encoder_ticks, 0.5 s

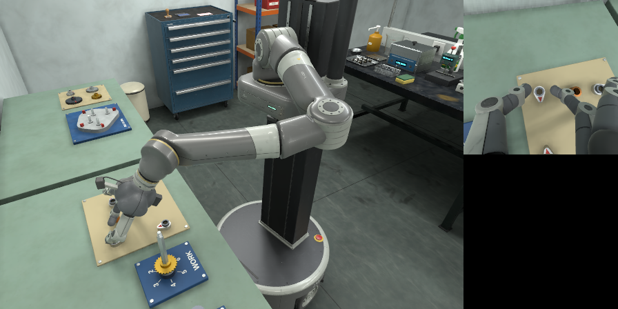R joints -67 100 -83 105 92 58 61, 716 39 915, 51 -30 -80, -47 -88 3, 36, tips 0 -30 175, 30 122 159, 0 29 178, -30 125 157. Torso joints 862. Base. Camera 848 678 1551, -54 -62 -58, -75 66 -1
1282,3184,1108,3239,3099,2703,2747,36,0,-30,175,30,122,159,0,29,178,-30,125,157,862,0,0,2048

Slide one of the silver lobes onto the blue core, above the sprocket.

1281,3192,1115,3238,3111,2697,2747,35,0,-30,176,30,125,156,0,29,178,-30,125,157,862,0,0,2048
